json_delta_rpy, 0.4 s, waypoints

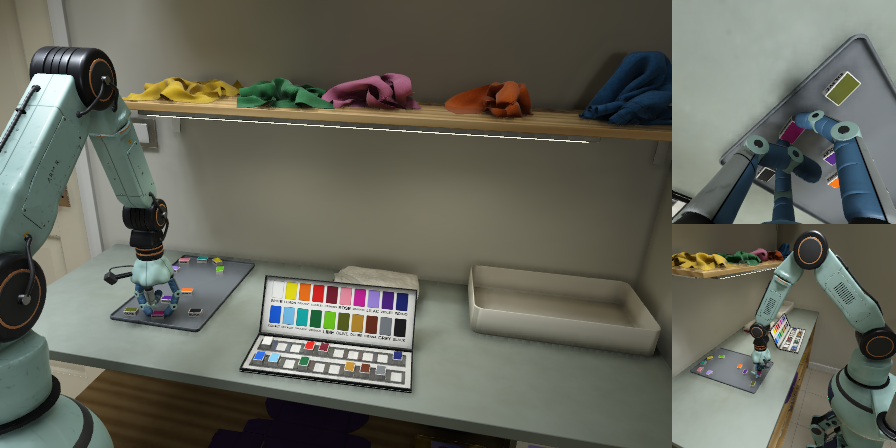R 419 37 843, -1 0 -100, 96 27 -1, 34, tips 0 28 102, 21 11 147, -21 11 147. Base. Camera -494 -592 1476, 91 20 -36, 22 -98 2

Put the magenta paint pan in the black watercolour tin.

{"arm": {"position": {"x": -1.2, "y": -4.6, "z": 12.5}, "rotation": {"roll": 0.0, "pitch": 0.0, "yaw": 0.2}, "grip": 0.14, "thumb": {"thumb_x": 0.0, "thumb_y": 0.0, "thumb_z": -0.2}, "index": {"index_x": -9.9, "index_y": -1.0, "index_z": -3.1}, "middle": {"middle_x": 10.8, "middle_y": -0.9, "middle_z": -3.8}}, "base": {"forward": 0.0, "left": -0.2, "turn_left": 0.0}}
